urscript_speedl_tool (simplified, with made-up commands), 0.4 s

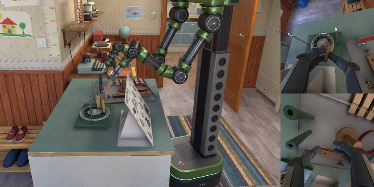R -210 657 1845, 4 100 -1, 82 -3 57, 31, tips 0 -25 145, 12 23 147, -12 24 147. L -163 550 1546, -61 76 -22, 3 30 95, 2, tips 0 9 144, 12 -10 147, -12 -11 147. Base. Camera 790, 1 39 92, 100 -2 0

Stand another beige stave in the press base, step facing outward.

right: speedl(in_tool([0.003, 0.001, 0.014, 0.01, 0.02, 0.02]), a=5)
right: rq_move(193)
right: set_thumb([0.000, 0.000, 0.000])
right: set_index([0.000, 0.000, 0.000])
right: set_middle([0.000, 0.000, 0.000])
left: speedl(in_tool([0.037, -0.205, 0.109, 0.22, -0.64, -1.06]), a=5)
left: rq_move(255)
left: set_thumb([0.000, 0.000, 0.000])
left: set_index([0.000, 0.004, -0.003])
left: set_middle([0.000, 0.003, -0.002])
set_base([0.000, 0.000, 0.000])
